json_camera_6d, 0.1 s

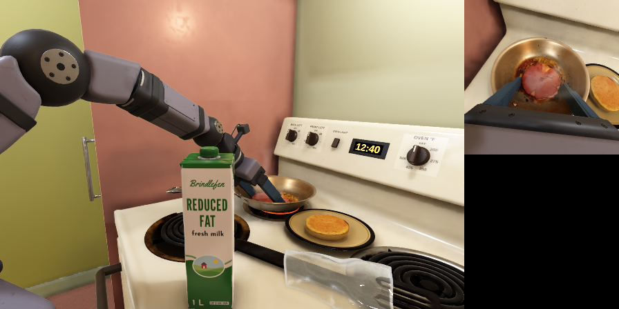R 94 122 708, 55 63 55, 60 16 -78, 109. Camera 299, -1 -98 -20
{"arm": {"position": [0.094, 0.122, 0.708], "rotation": [0.583, -0.759, 0.290, 0.600, 0.161, -0.784], "gripper": 0.109}}

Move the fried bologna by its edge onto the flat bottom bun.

{"arm": {"position": [0.095, 0.123, 0.710], "rotation": [0.582, -0.760, 0.289, 0.600, 0.161, -0.784], "gripper": 0.112}}
